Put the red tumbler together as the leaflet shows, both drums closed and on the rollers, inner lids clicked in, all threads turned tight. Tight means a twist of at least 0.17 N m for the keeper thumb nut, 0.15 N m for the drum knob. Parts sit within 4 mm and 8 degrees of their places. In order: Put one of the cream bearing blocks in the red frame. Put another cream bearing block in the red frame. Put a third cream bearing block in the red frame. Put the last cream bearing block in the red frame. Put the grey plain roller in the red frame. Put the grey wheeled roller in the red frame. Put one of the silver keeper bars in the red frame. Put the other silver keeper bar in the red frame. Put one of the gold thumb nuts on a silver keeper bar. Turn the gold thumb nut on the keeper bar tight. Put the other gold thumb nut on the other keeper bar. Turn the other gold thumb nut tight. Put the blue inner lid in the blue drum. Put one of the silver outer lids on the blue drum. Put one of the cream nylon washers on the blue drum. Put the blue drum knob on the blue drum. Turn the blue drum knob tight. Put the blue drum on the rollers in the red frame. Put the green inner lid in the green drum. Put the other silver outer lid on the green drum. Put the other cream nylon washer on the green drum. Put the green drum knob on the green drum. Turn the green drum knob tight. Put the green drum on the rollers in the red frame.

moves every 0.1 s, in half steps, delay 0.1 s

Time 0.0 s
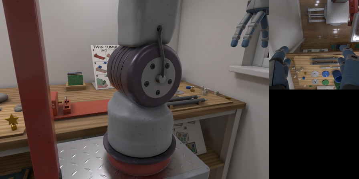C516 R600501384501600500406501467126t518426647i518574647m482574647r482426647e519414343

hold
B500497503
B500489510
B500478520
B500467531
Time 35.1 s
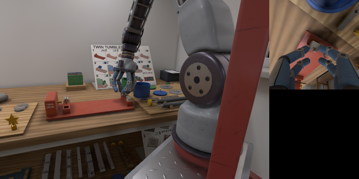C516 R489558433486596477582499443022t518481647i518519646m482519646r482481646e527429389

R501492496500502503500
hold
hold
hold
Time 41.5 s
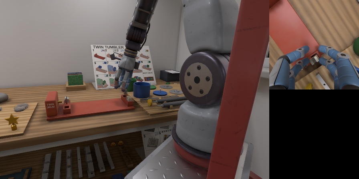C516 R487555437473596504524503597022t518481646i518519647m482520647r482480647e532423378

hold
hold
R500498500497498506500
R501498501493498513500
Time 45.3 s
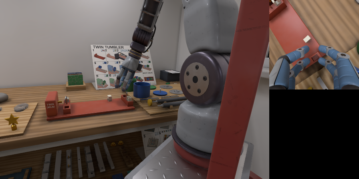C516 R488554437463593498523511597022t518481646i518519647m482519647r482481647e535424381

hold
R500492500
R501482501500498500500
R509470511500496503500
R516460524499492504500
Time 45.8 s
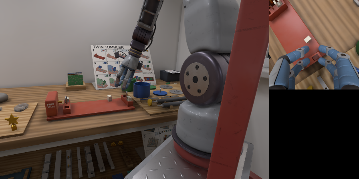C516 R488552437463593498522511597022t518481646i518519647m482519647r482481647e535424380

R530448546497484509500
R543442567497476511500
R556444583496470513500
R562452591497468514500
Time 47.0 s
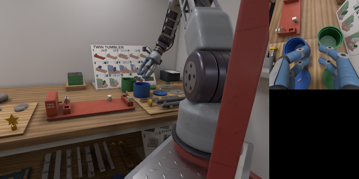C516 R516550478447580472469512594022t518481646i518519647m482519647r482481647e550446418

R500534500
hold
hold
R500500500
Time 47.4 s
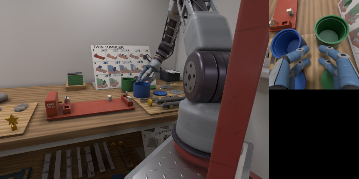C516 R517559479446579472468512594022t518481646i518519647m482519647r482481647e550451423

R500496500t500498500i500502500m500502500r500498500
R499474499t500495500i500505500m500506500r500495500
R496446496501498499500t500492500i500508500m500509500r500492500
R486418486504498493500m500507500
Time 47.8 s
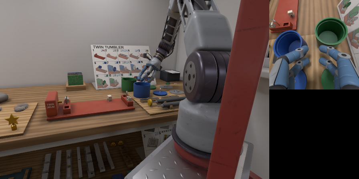C516 R517555479446580472468512594028t518478646i518522647m482522647r482478647e550449421

R473402471508498489500
R453414445512494481500
R434444424518492473500
R420480410522492466500
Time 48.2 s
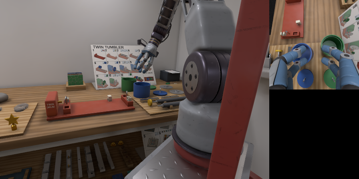C516 R509537470457587477466508594039t518473646i518527647m482527647r482473647e546437407

R415512403522490463500
R414540405522490463500
R418554409521490464500
R424566415518490467500
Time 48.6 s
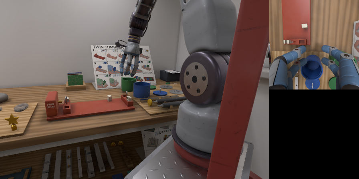C516 R492542450483598491461502592039t518473646i518527647m482527647r482473647e534426386

R434572424517492472500
R451566444512494479500
R468554464507498487500
R486532483503500494500
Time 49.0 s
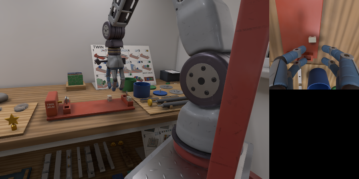C516 R479556436503600502456500590039t518473646i518527647m482527647r482473647e521427382

hold
R500500500500500500500
R500500500
hold
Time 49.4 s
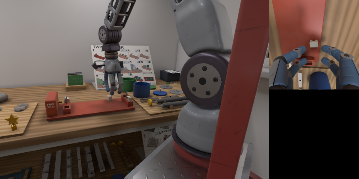C516 R478559435505600503456500590039t518473646i518527647m482527647r482473647e518429383

R500502500t500501500i500498500m500498500r500502500
R500512500i500497499m500497499
R500522500t500504500i500494499m500494499r500506499
R500526500t500502500i500498500m500498500r500501500
R500524500t500503499i500496499m500495499r500505499
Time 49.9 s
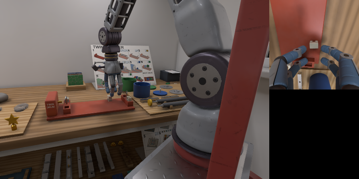C516 R478561435505600502456500590034t518474646i518524646m482525646r482475646e517430384

R500520500t500500501i500501500m500501500r500499500
R500512500t500499500
R500506500i500502501
hold
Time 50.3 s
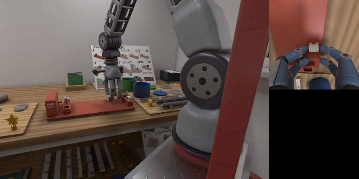C516 R478566435505600502456500590031t518476647i518523646m482523646r482477646e515431386

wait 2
Rt500503500i500497500m500498500r500502500
Rt500504500i500495500m500496500r500504500
Rt500504500i500495500
Rt500504500i500495500m500496500r500504500
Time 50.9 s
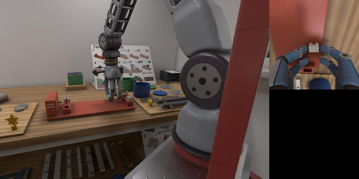C516 R478566435504600502456500590029t518477646i518522647m482522646r482477646e515431386

Rt500504500i500496500m500496500r500504500
Rt500504500
Rt500502499i500495498m500497499r500503499
hold
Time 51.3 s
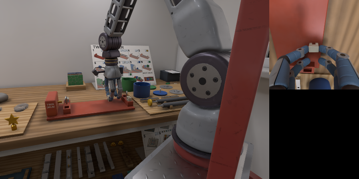C516 R478566435504600502456500590022t518481647i518519647m482518646r482482646e515431386

R500496500t500504499i500492498m500496499r500504499
R500488500i500494499
R500480500
R500472500
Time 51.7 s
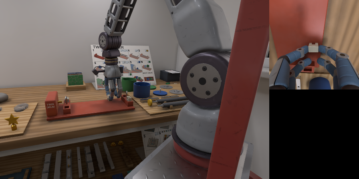C516 R478565435504600502456500590020t518481647i518517647m482514645r482485645e515431386

R496472504503498497500
R490482510508494491500
R482492516517488483500
R475496523524482476500
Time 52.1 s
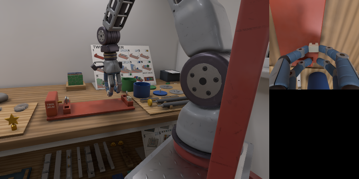C516 R477559436507600505454498589020t518481647i518518647m482513645r482486645e516429383

R469500529528478471500
R465504533531476468500
R462506533532476464500
R462508533531476463500
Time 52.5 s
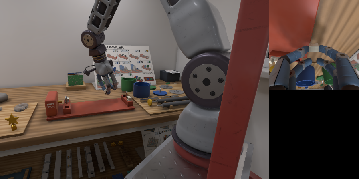C516 R472559442525593527440493580020t518481647i518518647m482513645r482486645e506433382

R465510533528478463500
R466512532528480463500
R471516527524484467500
R478518520515490476500
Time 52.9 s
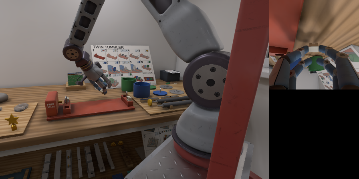C516 R464561450542575551426496568020t518481647i518518647m482513645r482486645e491443384

R489514511510494484500
R496506504
hold
hold
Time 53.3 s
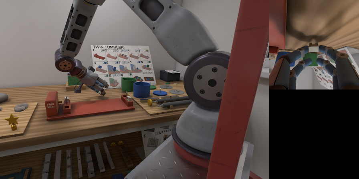C516 R461563453548565559423500564020t518481647i518518647m482513645r482486645e483450385

hold
R506502506
R510504513
R513506515499500499500
R511508514
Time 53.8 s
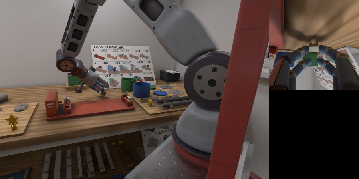C516 R462563455548565559423500563020t518481647i518518647m482513645r482486645e484450386

R506510508
R500512500
R496508493
R491506489
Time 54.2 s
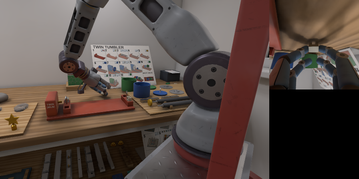C516 R464566456549565558423501564020t518481647i518518647m482513645r482486645e483452387

R491506489
R491510492
R493510493
R494510492
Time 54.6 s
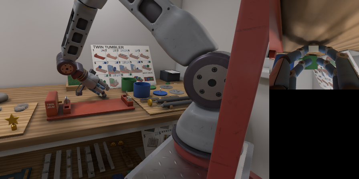C516 R462567454549565558423501563020t518481647i518517647m482513645r482486645e482453386

hold
hold
hold
Rt500502499i500497499
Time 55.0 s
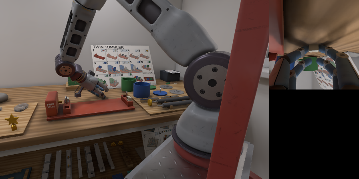C516 R461568453549565558423501563020t518481647i518518647m482513645r482486645e481453386

Rt500499500i500499500
Ri500501500m500501500r500499500
Ri500501500
Rt500499500i500502500m500502500r500498500
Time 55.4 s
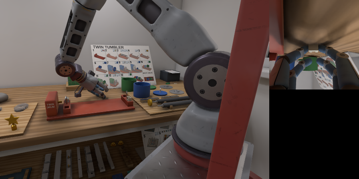C516 R461568453549565558423501563023t518480647i518518647m482514645r482486645e481453386

Rm500502500r500498500
R500494500t500495500i500505500m500506500r500494500
R500486500t500493500i500508500m500511501r500490501
R500478500m500510501r500490501
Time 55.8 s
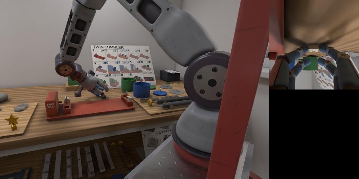C516 R461567453549565558423501563029t518477647i518522647m482517645r482482645e481453386

R500474500499500501500m500508501
R500478503493500507500m500504501r500496501
R503484506485500513500
R507488507473500522500
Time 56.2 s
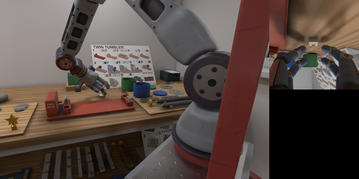C516 R461563453546569556423500563039t518472647i518527647m482527646r482474646e484450385

R507488507465500527500r500499500
R509488508462500530500
R507490510462500530500
R507494510465500530500
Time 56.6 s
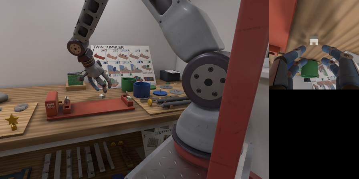C516 R462561454530588536422501563039t518472647i518527647m482527647r482473646e495442387

R506502508466500529500
R504510507473500522500
R503518506483500514500
R501514501492498509500
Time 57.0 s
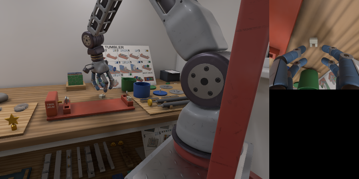C516 R463562456513598516422500563039t518472647i518527647m482527647r482473646e504440393

hold
R501500499500500500500
hold
hold
R499512499t500502499i500497499m500498500r500501500
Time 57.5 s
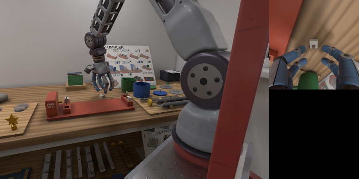C516 R463563456511598514422500563039t518472647i518527647m482527647r482473646e505440394

R500524497500502500500i500496499r500502500
R500528497t500504499i500493498m500495499r500505499
R500524500t500502500i500499500m500499500r500502500
R500518500t500502500i500497499m500496499r500504499
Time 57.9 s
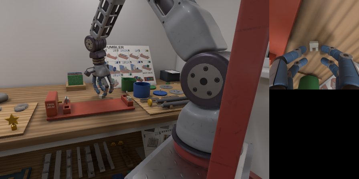C516 R463567455511598514423500563033t518474646i518524646m482525646r482475646e503442395

R500512500t500500501i500502501m500501501r500500501
hold
hold
R500500500
